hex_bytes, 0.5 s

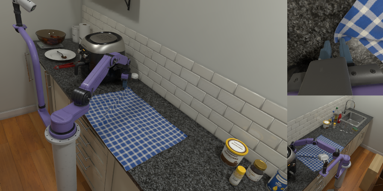R -23 789 1379, 5 99 12, -10 13 -99, 22. Camera 809, 9 53 84, 99 -16 0

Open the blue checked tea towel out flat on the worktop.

81E84661B7F47F36D3B9B
